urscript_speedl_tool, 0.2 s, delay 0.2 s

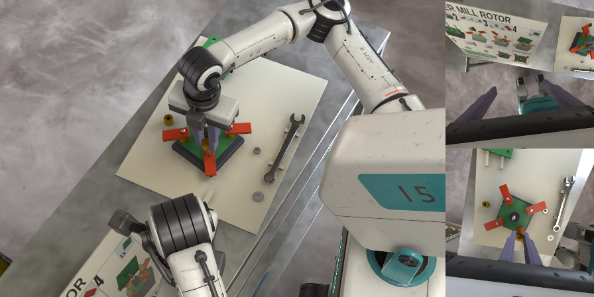R -65 1104 630, -1 100 0, 91 1 -41, 21. L -64 874 246, 0 100 0, 23 0 97, 128. Base. Camera 1221, -2 87 49, 100 3 0

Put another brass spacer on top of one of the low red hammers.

speedl(in_tool([0.000, 0.000, 0.000, 0.00, 0.00, 0.00]), a=5) # right
rq_move(222) # right
speedl(in_tool([0.000, 0.000, 0.000, 0.00, 0.00, 0.00]), a=5) # left
rq_move(0) # left
set_base([0.000, 0.000, 0.00])
